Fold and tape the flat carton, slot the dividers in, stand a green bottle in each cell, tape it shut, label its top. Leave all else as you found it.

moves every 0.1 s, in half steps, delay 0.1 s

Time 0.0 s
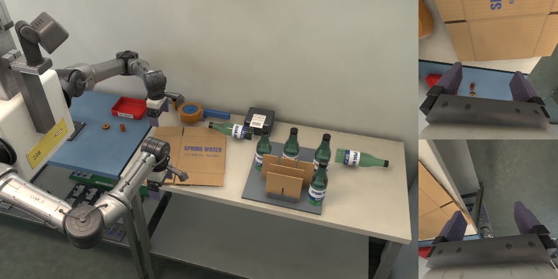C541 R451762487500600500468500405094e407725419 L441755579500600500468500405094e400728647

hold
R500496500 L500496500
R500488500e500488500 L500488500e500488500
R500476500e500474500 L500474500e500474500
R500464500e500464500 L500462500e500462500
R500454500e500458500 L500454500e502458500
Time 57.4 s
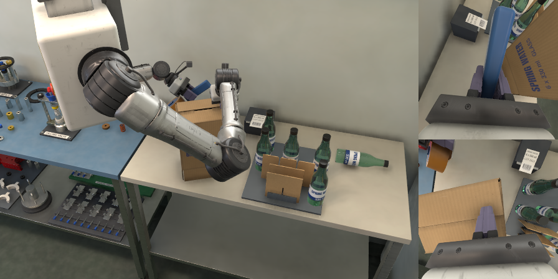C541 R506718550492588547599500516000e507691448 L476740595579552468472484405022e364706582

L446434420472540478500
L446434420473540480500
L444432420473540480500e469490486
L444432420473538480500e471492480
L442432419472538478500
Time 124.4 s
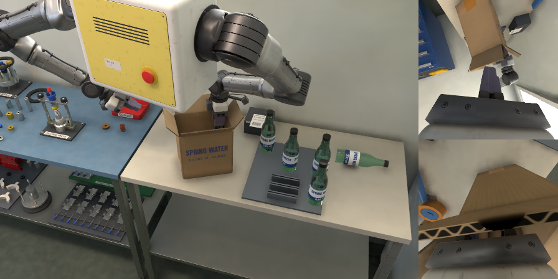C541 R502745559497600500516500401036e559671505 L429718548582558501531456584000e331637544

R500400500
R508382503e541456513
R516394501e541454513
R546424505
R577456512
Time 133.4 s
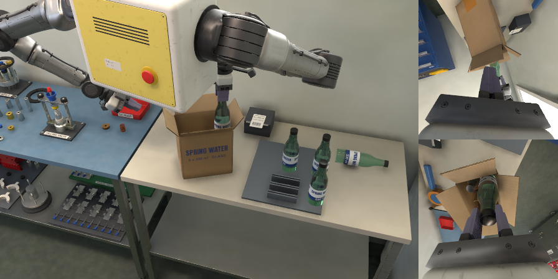C541 R506707542497600500516500401029e579654503 L429719548582558501531456584000e331637544

R500576500e485528487
R500586500e481532487
R500594500e477536486
R500596500e473536488
R500580498e477528492
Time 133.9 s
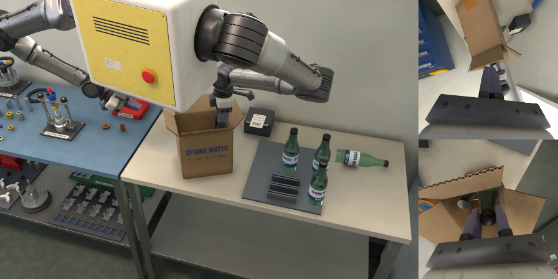C541 R506732542496600500516500401029e573664499 L429719548582558501531456584000e331637544

R502556500e482520497
R500536502e486514497
R500526500500500500510e490508497
R500514500500500500507
hold
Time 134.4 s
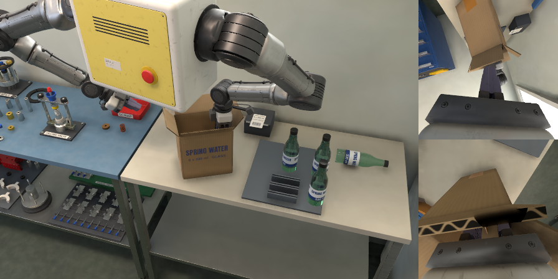C541 R506746542497600499516500401029e568669497 L429718548582558501531456584000e331637544

hold
hold
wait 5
R500500498
hold
hold
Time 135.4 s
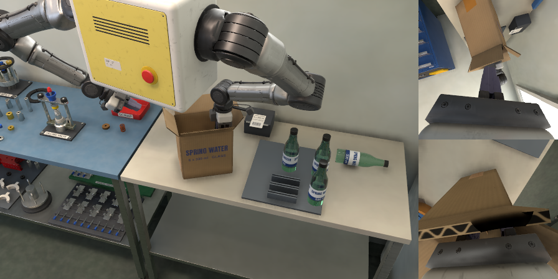C541 R506745542497600499516500401036e568669497 L429718548582558501531456584000e331637544

hold
R500454500500500500515
R500408500e531468508
R504390500e537456515
R508396499
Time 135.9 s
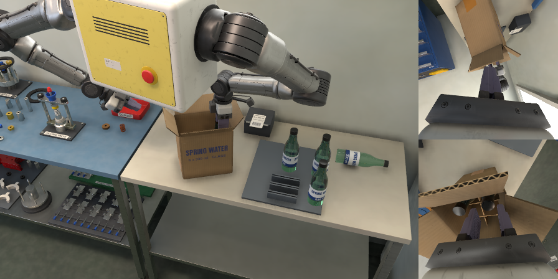C541 R506732542497600500516500401036e572666498 L429718548582558501531456584000e331637544

R533418494
R563448491
R591476487498500502500
R605494484e563458438
R614502482e559456434
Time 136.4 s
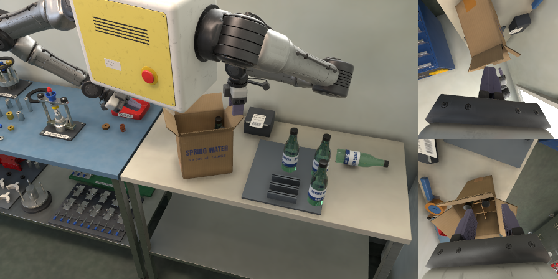C541 R524717539496600499516500401051e588653489 L429718548582558501531456584000e331637544

R614502482e551458432
R613502484500500502500e543460433
R613502484e539460433
R614502482e531464440
R612502482e526466444
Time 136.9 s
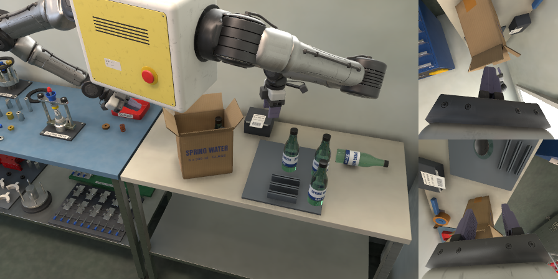C541 R556717535495600499516500401051e600642471 L429718548582558501531456584000e331637544

R614504482e522466449
R614504482500500502500
R614502482
R614502482
R613502484
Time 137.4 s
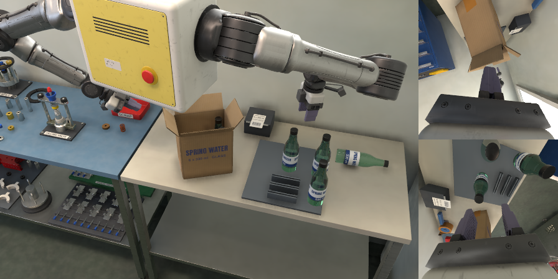C541 R587718530493600499516500401051e604635459 L429718548582558501531456584000e331637544

R605502484500500500500
R565500491
R520500497
hold
hold
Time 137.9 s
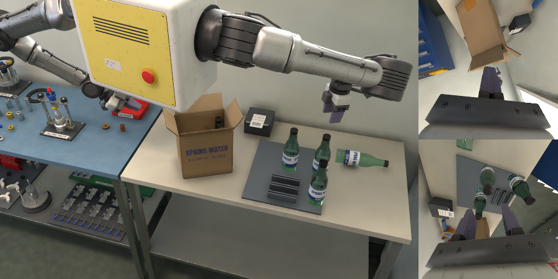C541 R602718528493600499516500401051e604633457 L429718548582558501531456584000e331637544

hold
R500500500
R500524500
R500568500e490528523
R498588498e486538531
R500576500
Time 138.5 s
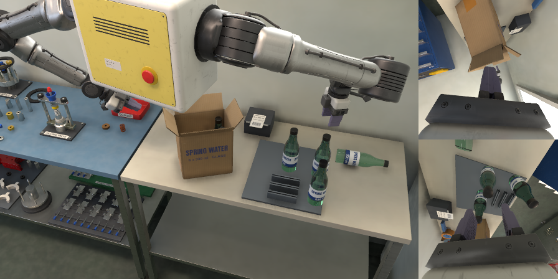C541 R602725528493600499516500401051e603636459 L429719548582558501531456584000e331637544

R502556500
R500544500
R500538500
R500536500
R500528500
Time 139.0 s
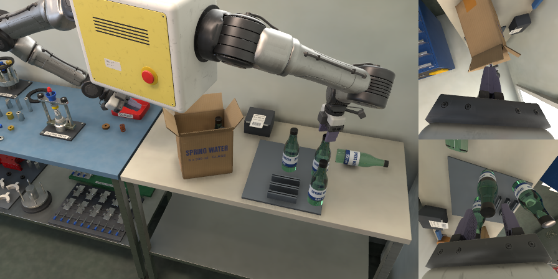C541 R602742528493600499516500401051e599646465 L429718548582558501531456584000e331637544

R500512500
hold
R500500500500500500460
R500500500500500500460
R500500500500500500460
hold
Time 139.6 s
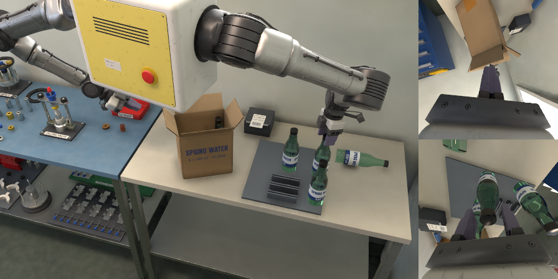C541 R602745528493600499516500401051e598647466 L429718548582558501531456584000e331637544

R500500500500500500460
R500500500500500500464
hold
hold
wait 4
R500466500
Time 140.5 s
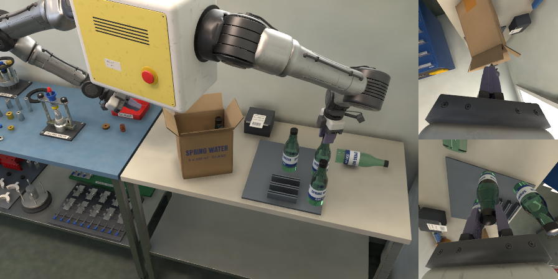C541 R602745528493600499516500401029e598647466 L429718548582558501531456584000e331637544

R500428500
R506392502e529438466
R504372502e529430462
R502366502e525434462
R502368502e519440463
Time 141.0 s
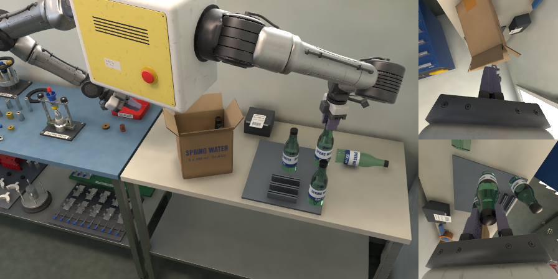C541 R602721528493600498516499401029e605632457 L429718548582558501531456584000e331637544

R502368502e515444465
R500368502e512444471
R496374502
R488382505
R465406511
